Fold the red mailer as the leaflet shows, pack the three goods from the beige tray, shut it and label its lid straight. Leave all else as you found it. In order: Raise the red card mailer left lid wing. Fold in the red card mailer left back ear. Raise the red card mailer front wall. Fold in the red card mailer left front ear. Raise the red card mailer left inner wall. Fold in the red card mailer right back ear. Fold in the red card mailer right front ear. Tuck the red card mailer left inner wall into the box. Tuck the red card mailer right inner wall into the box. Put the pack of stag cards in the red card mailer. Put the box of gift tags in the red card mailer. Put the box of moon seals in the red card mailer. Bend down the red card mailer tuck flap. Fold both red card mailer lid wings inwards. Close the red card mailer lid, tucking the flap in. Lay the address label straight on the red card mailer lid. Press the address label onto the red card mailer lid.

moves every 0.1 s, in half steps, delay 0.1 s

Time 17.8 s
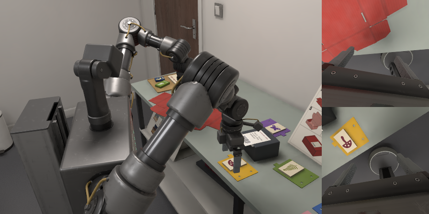C529 R544674449500600500512500401110e519571396 L513677555500600500512500401110e457585570

hold
R500496500 L500496500
R500488500e500490500 L500488500e500490500
R500476500e500478500 L500478500e500478500
R500464500e501464502 L499464498e501464502
R499456498e500454500 L499454498e500454500
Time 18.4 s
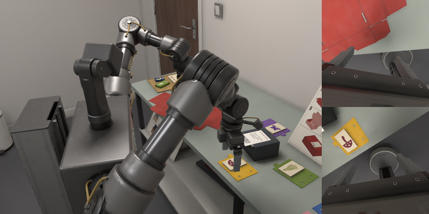C529 R545672449500600500512500401110e519569396 L513675555500600500512500401110e457584570

R499446498e497448499 L499444498e499446498
R499442498e496446498 L500442500e498446497
R500442500e496448498 L500442500e498448497
R500450500e500452500 L500450500e500452500
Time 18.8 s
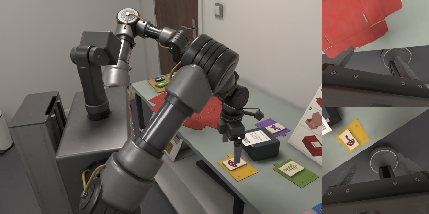C529 R544662449500600500512500401110e519560396 L513666555500600500512500401110e457574570

R500452500e500452500 L500450500e500452500
R500454500e501452502 L500454500e501452502
R500452500e500452500 L500452500e500452500
R499454498e500454500 L499454498e500454500
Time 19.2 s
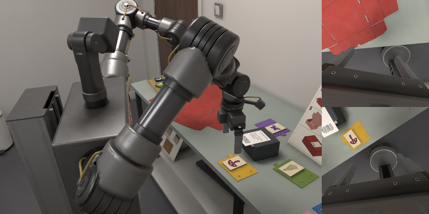C529 R545653449500600500512500401110e518551396 L513656555500600500512500401110e456565570

R500454500e500454500 L500454500e500454500
R500454500e500454500 L500454500e500454500
R500454500e501454502 L500454500e501454502
R500450500e500450500 L500450500e500450500
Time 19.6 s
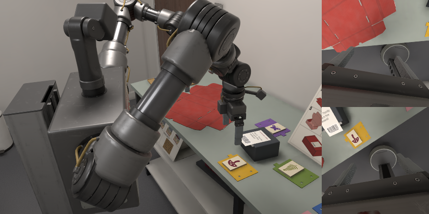C529 R545644449500600500512500401110e518542396 L513647555500600500512500401110e456557570

R499450498e500450500 L499450498e500450500
R499450498e500450500 L499450498e500450500
R499452498e502452499 L499452498e500452500
R500452500e500452500 L502452499e500452500
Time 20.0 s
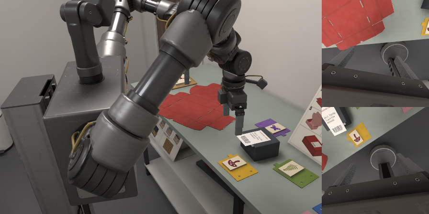C529 R544635449500600500512500401110e518533396 L513638555500600500512500401110e456547570

R500452500e500452500 L502452499e502452499
R500452500e500452500 L500452500e500452500
R500456500e503454501 L500456500e501454502
R500462500e505458504 L500462500e502458503
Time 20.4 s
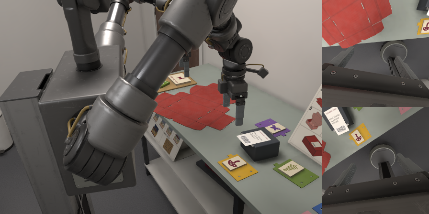C529 R544626449500600500512500401110e518524396 L513629555500600500512500401110e457538570

R500474500e505468504 L500474500e505468504
L500486500
hold
hold
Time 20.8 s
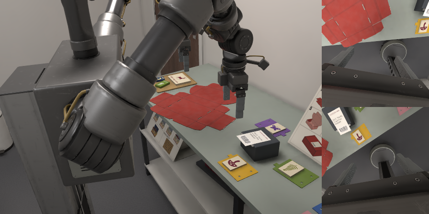C529 R544621449500600500512500401110e519518397 L513624555500600500512500401110e457532571

hold
hold
hold
B500500499
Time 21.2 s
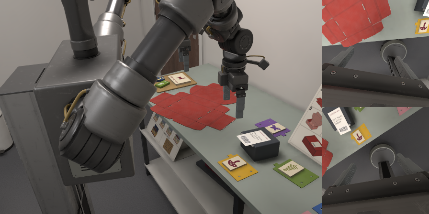C529 R544621449500600500512500401110e519518397 L513624555500600500512500401110e457532570

B500500495
B500500488
B500500480
B500500473
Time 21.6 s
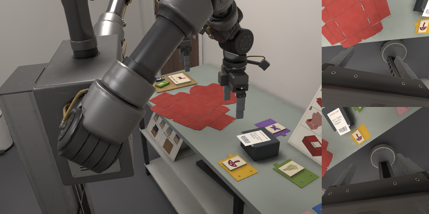C529 R545621448500600500511500401110e519518395 L515624554500600500511500401110e459532570

R501498494 L502498496 B500500466
B500500459
B500500452
B500500446
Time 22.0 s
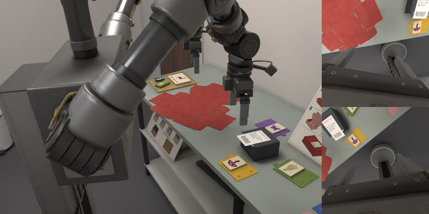C529 R546620437500600500502500400110e516518387 L526624546500600500502500400110e472532567

L501498497 B500500441
R501500497 B500500435
B500500431
L501500497 B500500425
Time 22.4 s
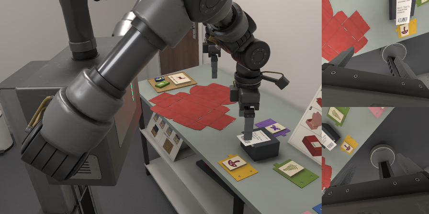C529 R547620418500600500485500401110e509518374 L545624528500600500486500401110e495532558

B500500422
B500500418
B500500416
B500500413
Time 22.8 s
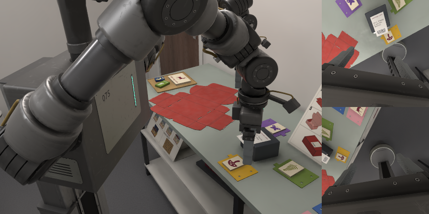C529 R543621393500600500464500407110e496518359 L565624501500600500464500407110e524532541

L499498498 B500500412
B500500411
B500500409
B500500410
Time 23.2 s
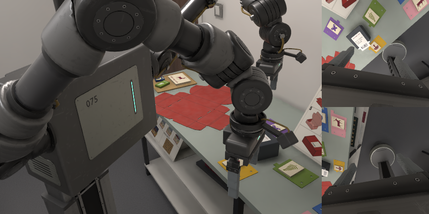C529 R532621367500600500442500419110e478518345 L580624466500600500442500418110e550532515

B500500411
B500500411
B500500414
B500500417
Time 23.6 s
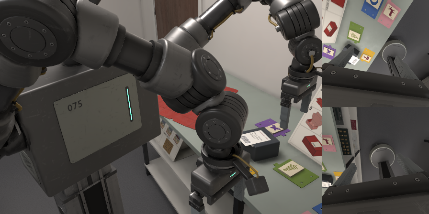C529 R514621344500600500423500436110e456518337 L586624427500600500423500436110e569532483

B500500420
B500500423
B500500427
B500500433
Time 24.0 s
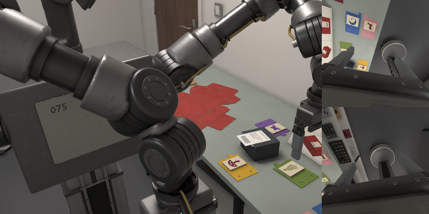C529 R494621327500600500411500455110e435518334 L583624392500600500411500455110e579532450

L499500503 B500500438
B500500442
B500500449
B500500456
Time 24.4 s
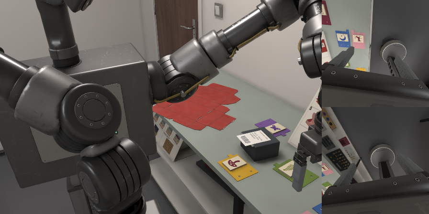C529 R475621318500600500404500472110e419518335 L574624366500600500404500472110e581532423

R501500502 L501498502 B500500463
B500500469
B500500477
L499500503 B500500484
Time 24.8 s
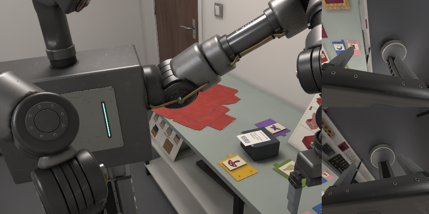C529 R463621314500600500401500483110e409518337 L567624350500600500401500483110e580532407

R501500502 L501500504 B500500492
B498500497
B492500500
R501498502 L501500502 B482500500
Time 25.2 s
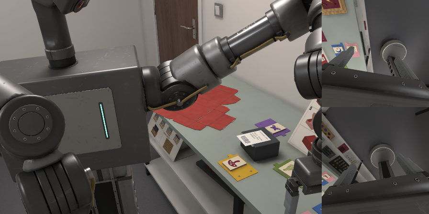C529 R460621313500600500401500486110e407518338 L565624347500600500401500486110e580532403

B471500500
B462500500
B453500500
B446500500
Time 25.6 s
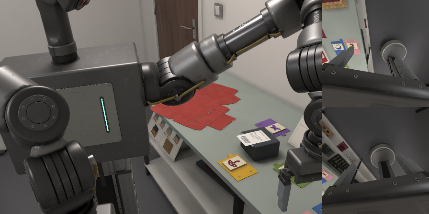C529 R459621323500600501401500486110e405518348 L564624356500600500401500486110e578532413

B440500500
B434500500
B430500500
B427500500
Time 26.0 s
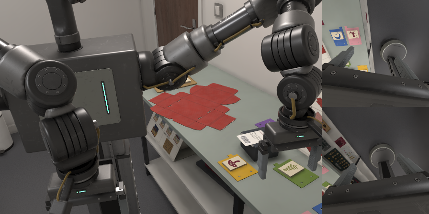C529 R455621347500600500401500486110e402518372 L560624380500600500401500486110e575532437

B426500500
B426500500
B428500500
B430500500
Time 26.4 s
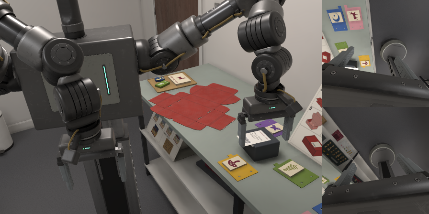C529 R451620377500600500401500486110e398518401 L556624411500600500401500486110e571532466

B435500500
B440500500
B448500500
B455500500
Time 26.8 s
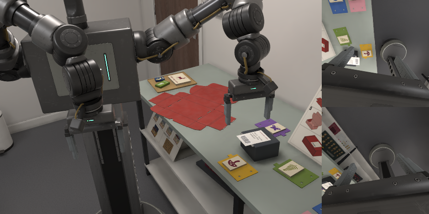C529 R447620404500600500401500486110e394518428 L552624437500600500401500486110e567532493

B464500500
B473500500
B483500500
hold
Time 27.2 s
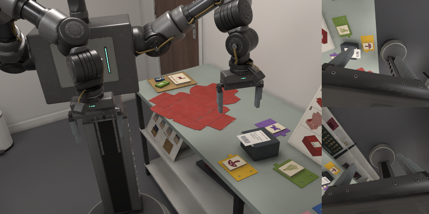C529 R445620420500600500401500486110e392518444 L550624453500600500401500486110e565532509

B499500503
B501500508
B500500515
B500500521
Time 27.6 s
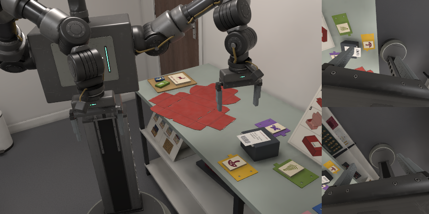C529 R445621421500600500401500485110e392518445 L550624455500600500401500485110e565532512

L500498507 B500500527
R501498504 B500500533
B500500538
R502500499 L502500499 B500500544
